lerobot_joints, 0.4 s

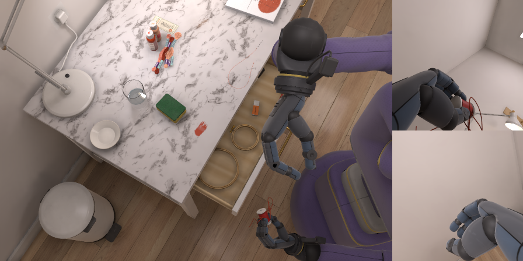R joints 99 12 -26 82 79 -88 83, 516 -21 1388, -24 89 -39, 97 19 -15, 13, tips 17 26 106, 26 55 107, 7 55 107. L joints 19 -1 -25 66 -8 46 99, 529 10 889, 24 -89 38, -84 -39 -38, 8, tips 19 -27 105, 26 -50 106, 7 -50 106. Torso joints 311. Camera 675 89 1976, -2 -34 -94, -97 25 -7
{"right_j1.pos": 99.5, "right_j2.pos": 12.0, "right_j3.pos": -25.6, "right_j4.pos": 82.0, "right_j5.pos": 78.6, "right_j6.pos": -88.1, "right_j7.pos": 82.8, "right_grip.pos": 16, "right_thumb_x.pos": 17.1, "right_thumb_y.pos": 26.2, "right_thumb_z.pos": 105.8, "right_index_x.pos": 26.3, "right_index_y.pos": 54.9, "right_index_z.pos": 106.7, "right_middle_x.pos": 7.2, "right_middle_y.pos": 54.9, "right_middle_z.pos": 106.7, "left_j1.pos": 19.2, "left_j2.pos": -1.2, "left_j3.pos": -25.5, "left_j4.pos": 66.0, "left_j5.pos": -7.6, "left_j6.pos": 46.3, "left_j7.pos": 98.5, "left_grip.pos": 10, "left_thumb_x.pos": 19.4, "left_thumb_y.pos": -26.7, "left_thumb_z.pos": 105.1, "left_index_x.pos": 26.3, "left_index_y.pos": -50.2, "left_index_z.pos": 106.5, "left_middle_x.pos": 7.2, "left_middle_y.pos": -50.2, "left_middle_z.pos": 106.5, "t1.pos": 311.3}

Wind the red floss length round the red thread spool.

{"right_j1.pos": 112.5, "right_j2.pos": 10.6, "right_j3.pos": -29.0, "right_j4.pos": 67.4, "right_j5.pos": 82.8, "right_j6.pos": -88.5, "right_j7.pos": 80.1, "right_grip.pos": 16, "right_thumb_x.pos": 17.2, "right_thumb_y.pos": 26.3, "right_thumb_z.pos": 105.9, "right_index_x.pos": 26.3, "right_index_y.pos": 54.9, "right_index_z.pos": 106.7, "right_middle_x.pos": 7.2, "right_middle_y.pos": 54.8, "right_middle_z.pos": 106.7, "left_j1.pos": 21.1, "left_j2.pos": -1.1, "left_j3.pos": -27.4, "left_j4.pos": 59.1, "left_j5.pos": -4.3, "left_j6.pos": 51.3, "left_j7.pos": 96.0, "left_grip.pos": 0, "left_thumb_x.pos": 17.7, "left_thumb_y.pos": -39.7, "left_thumb_z.pos": 101.0, "left_index_x.pos": 26.3, "left_index_y.pos": -39.8, "left_index_z.pos": 101.6, "left_middle_x.pos": 7.2, "left_middle_y.pos": -44.3, "left_middle_z.pos": 103.6, "t1.pos": 309.7}
